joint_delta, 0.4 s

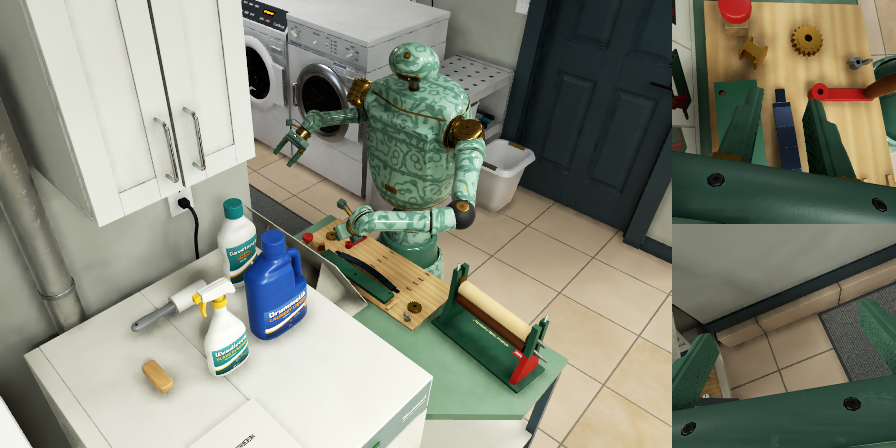R joints -47 16 51 127 -131 51 -34, 243 -527 875, 75 -16 -65, -20 -98 1, 110. L joints 74 35 -76 86 -94 82 -89, 486 71 936, -21 -64 -74, -96 29 3, 32. Torso joints 328. Base. Camera 1534 1066 2098, -56 -55 -61, -71 71 1

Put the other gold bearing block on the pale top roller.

R499499500501501500499500 L538266424194520621199500 B500500500
